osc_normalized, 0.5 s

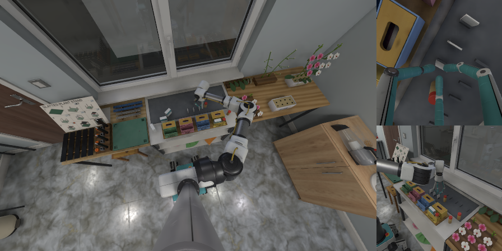R 614 -266 849, -1 0 -100, 100 1 -1, 19, tips 0 -16 199, 14 8 200, -13 7 200. Base. Camera 39 -21 1930, 35 -8 -93, -22 -97 0

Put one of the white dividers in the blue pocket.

[0.000, 0.000, 0.000, 0.000, 0.000, 0.000, 0.77, 0.000, -0.031, -0.001, 0.007, 0.004, 0.003, -0.023, 0.015, 0.003, 0.000, 0.000, 0.000]
